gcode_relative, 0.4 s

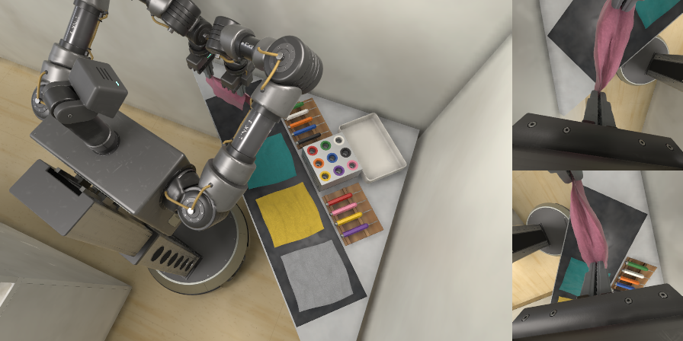R 461 -66 1012, 0 0 -100, 100 0 0, 2. L 460 67 1011, 0 0 -100, -100 0 0, 3. Base. Camera -7 -518 1969, 26 24 -93, 57 -82 -6

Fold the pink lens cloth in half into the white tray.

T1 G91 G1 X-0.3 Y-1.4 Z-0.1 A0.0 B0.0 C0.0 S3.5
T2 G91 G1 X-0.5 Y-1.2 Z-0.3 A0.0 B0.0 C0.0 S3.7
M100 (base) 0.0 0.0 -5.7
